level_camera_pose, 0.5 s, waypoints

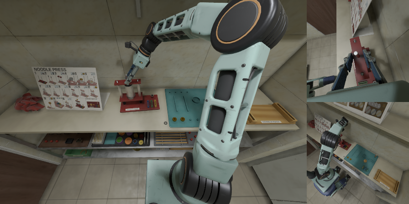R -152 374 508, -57 82 -6, -11 0 99, 39. Base. Camera 616, 0 76 65, 100 0 0
R462593377443582494489500599039 B500500500

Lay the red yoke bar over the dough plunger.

R462596377443582494489500599031
